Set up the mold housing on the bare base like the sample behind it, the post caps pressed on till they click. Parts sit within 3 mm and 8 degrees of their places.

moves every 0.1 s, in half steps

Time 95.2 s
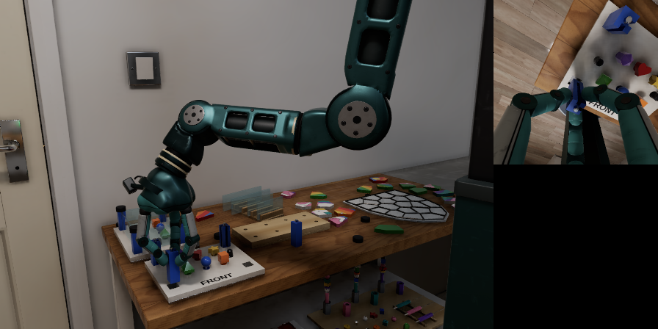C512 R468578405500600500586499551016t500485652i515509652m485509652e546517394

Ri489495495m511495495
Ri489495495m511495495
R500500500i489495495m511495495
R498504499501504498500i489496495m511495495
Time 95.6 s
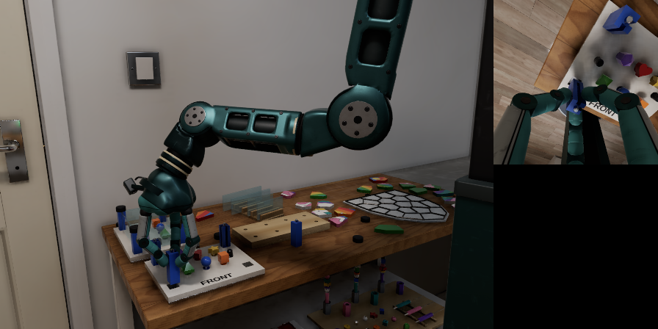C512 R468579405500600500586500551016t500485652i515509652m485509652e546517394

R497508497501506498500i489496495m511495495
R497510497i489496495m511495495
R498512499i489496495m511495494
R500512500i489496495m511495494
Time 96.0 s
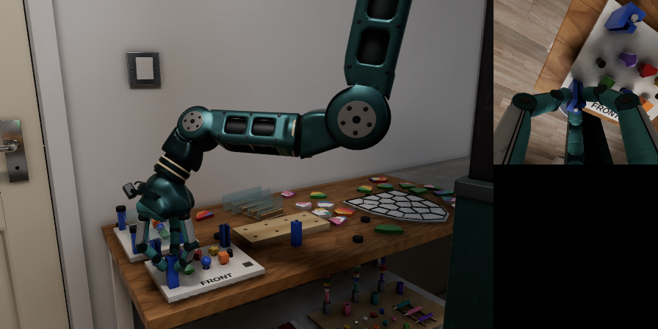C512 R468581404501600500587499549016t500485652i515509652m485509652e546517394

R500512500i489496495m511496495
R500508500i489496495m511496495
R500504500i489496495m511496495
Ri489496495m511496495
Ri489496495m511496495
Ri489496495m511496495
R500502500t500503499i495498498m505498498
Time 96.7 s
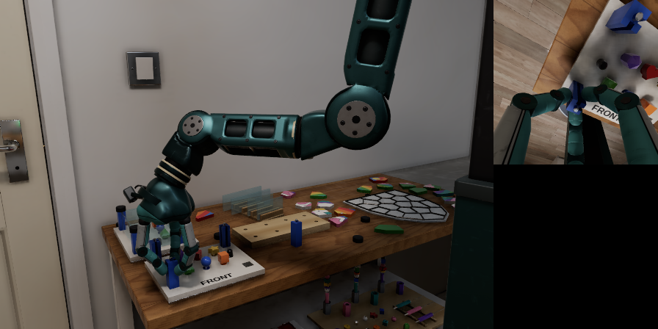C512 R468582404501600500587499549016t500485652i515509652m485509652e546517394

R500504500t500499500i500500501m500500501
Ri501500500m499500500
Rt500498500i501501500m499501500
Rt500498500i502501499m498501499
Rt500497500i503502500m497502500
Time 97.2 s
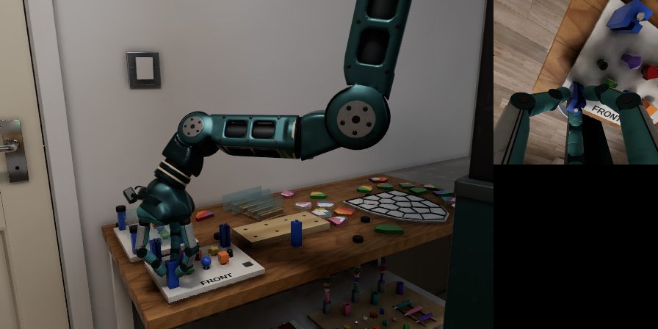C512 R468583404501600500587499549020t500483652i517510652m483510652e545517394

R500494500t500494500i504503500m496503500
R500488500i503502500m497502500
R500474500t500496500m498501500
R502456501
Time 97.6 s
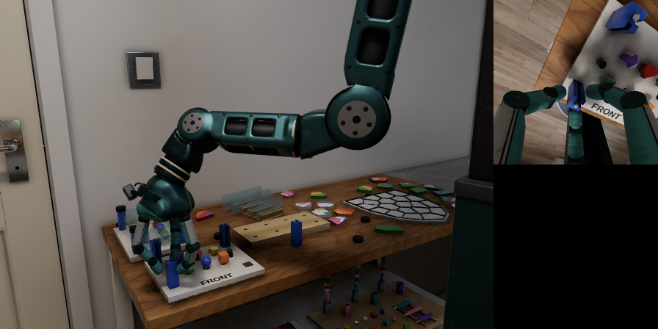C512 R468581404501600500587499549030t500477652i521512652m480512652e546517394

R506448506500502500500
R516454514501506498500
R536468530501516498500
R559482548500526500500
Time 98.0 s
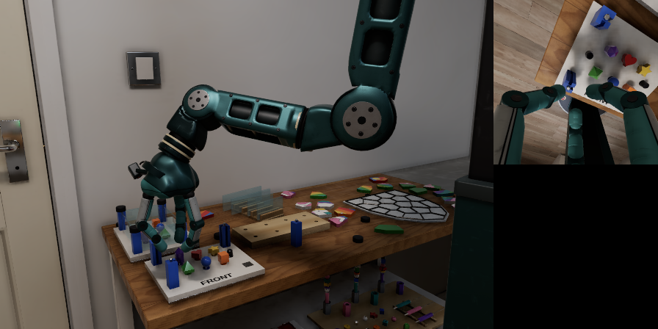C512 R471571407501600501590499544031t500476652i521512652m479512652e549517393

R580494564500536500500
R591498574500542500500
R596500578500544500500
R597500580502544501500
